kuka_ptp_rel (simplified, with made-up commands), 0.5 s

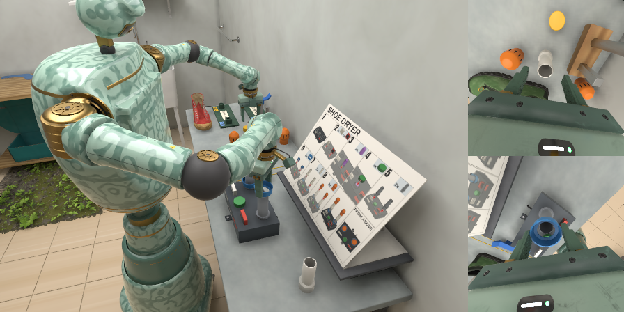R joints 85 22 -96 93 -128 98 -113, 454 -70 190, -1 1 -100, -42 -91 0, 57. L joints 68 78 -86 90 107 -81 -35, 397 512 136, 0 1 -100, 95 32 0, 67. Torso joints 411. Base. Camera 443 -743 772, -9 82 -57, 100 8 -5

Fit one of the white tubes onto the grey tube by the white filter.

R: PTP_REL {A1 -1.78, A2 0.02, A3 -0.37, A4 -0.84, A5 -0.18, A6 -1.89, A7 -0.34}
R: GRIP(49.4)
L: PTP_REL {A1 -4.79, A2 -3.52, A3 -1.03, A4 -4.80, A5 -3.13, A6 7.12, A7 -3.82}
L: GRIP(52.6)
